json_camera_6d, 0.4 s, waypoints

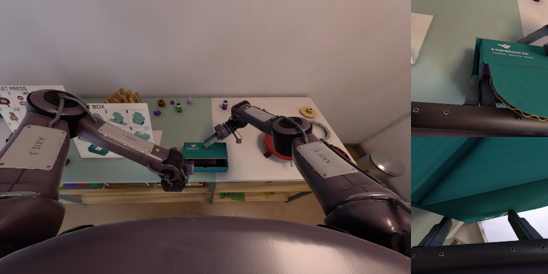R 5 32 716, -82 56 9, -1 15 -99, 96. L -103 111 663, 1 -18 98, 100 -3 -2, 2. Base. Head 0 54. Camera 699, 0 -58 -81
{"right": {"position": [0.005, 0.032, 0.716], "rotation": [0.570, 0.813, 0.117, -0.011, 0.150, -0.989], "gripper": 0.096}, "left": {"position": [-0.103, 0.111, 0.663], "rotation": [-0.037, -0.984, -0.175, 0.999, -0.034, -0.020], "gripper": 0.002}, "base": [0.000, 0.000, 0.000], "head": [-0.001, 0.947]}

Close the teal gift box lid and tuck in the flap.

{"right": {"position": [0.005, 0.032, 0.716], "rotation": [0.572, 0.812, 0.118, -0.011, 0.152, -0.988], "gripper": 0.096}, "left": {"position": [-0.102, 0.111, 0.663], "rotation": [-0.039, -0.984, -0.172, 0.999, -0.036, -0.022], "gripper": 0.014}, "base": [0.000, 0.000, 0.000], "head": [-0.003, 0.945]}
